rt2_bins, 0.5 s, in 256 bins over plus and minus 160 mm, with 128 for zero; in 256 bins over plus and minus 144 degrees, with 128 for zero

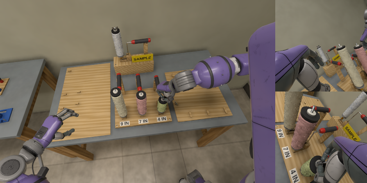R 487 -95 196, -17 -3 -99, 97 16 -17, 6, tips 19 32 107, 18 61 108, 7 43 74, -10 40 66. L 550 334 312, 27 -53 -81, -58 58 -57, 51, tips 15 -14 124, 24 -80 125, 6 -79 125, -10 -40 66. Base. Camera 212 189 861, 49 -24 -84, -51 -86 -6

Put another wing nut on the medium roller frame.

0 130 125 144 129 127 134 202 127 121 129 127 136 128 128 128 128 128 128 128 128 128 128 128 128 128 120 128 128 128 128 128 128 128 128 128 128 128 128 128 128 128
